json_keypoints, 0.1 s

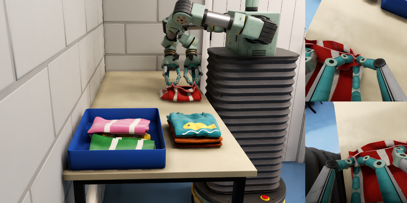R 314 59 89, -1 58 -81, 70 -58 -42, 4, tips 0 -10 144, 10 5 143, -9 5 143. L 437 62 89, 4 58 -81, 71 56 43, 7, tips 0 8 144, 12 -8 144, -10 -6 141. Base. Camera 652 1603 506, -8 -95 -31, -100 8 1
{"right": {"points": [314.8, -10.8, 186.3, 305.6, 65.8, 93.6, 322.8, 51.7, 83.4], "thumb": [0.0, -9.6, 143.8], "index": [9.7, 5.0, 143.5], "middle": [-8.9, 4.9, 142.7]}, "left": {"points": [432.4, -7.4, 186.2, 446.6, 69.7, 94.3, 427.6, 54.6, 82.7], "thumb": [0.0, 8.5, 144.1], "index": [11.7, -7.8, 143.5], "middle": [-10.2, -5.9, 141.1]}, "base": [0.0, 0.0, 0.000]}

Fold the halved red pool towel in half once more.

{"right": {"points": [314.2, -35.7, 174.5, 295.8, 55.9, 95.1, 330.8, 28.9, 71.7], "thumb": [0.0, 16.7, 124.2], "index": [-22.4, -13.1, 113.0], "middle": [23.0, -13.0, 113.8]}, "left": {"points": [431.2, -29.2, 175.2, 452.9, 60.3, 95.1, 421.5, 36.9, 73.0], "thumb": [0.0, -18.1, 124.4], "index": [-21.2, 12.5, 114.0], "middle": [16.4, 9.7, 118.4]}, "base": [0.0, 0.1, 0.000]}
